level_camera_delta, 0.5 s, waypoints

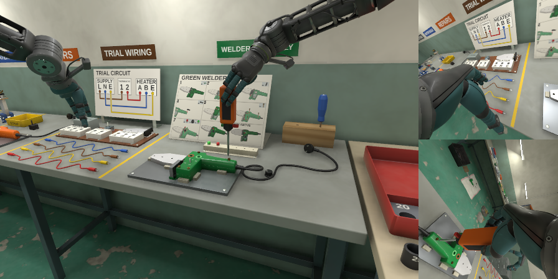R 52 153 710, -56 81 17, -37 -6 -93, 36, tips 11 20 124, 24 70 125, 7 72 126, -10 43 56. L -392 204 750, 14 99 7, 37 1 -93, 96, tips 15 12 123, 21 -106 124, 4 -106 125, -13 -107 122. Base. Camera 399, -2 36 93, 100 4 0

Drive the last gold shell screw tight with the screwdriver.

R502499496500500500485t503534489i498484496m499482493 L500500500 B500500500
